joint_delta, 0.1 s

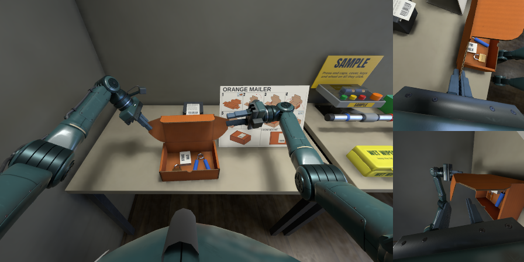R joints 47 16 -1 44 95 -102 -11, 573 -167 229, -1 99 -12, 22 -11 -97, 36. L joints 64 15 -35 41 68 -94 -77, 618 159 175, -4 -50 -87, -100 1 4, 2. Torso joints 455. Base. Head -4 43. Camera 111 -6 609, 73 -5 -68, -7 -100 0

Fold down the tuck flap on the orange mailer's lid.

R530526462520452488412500 L499499498495497502499501 B500500500
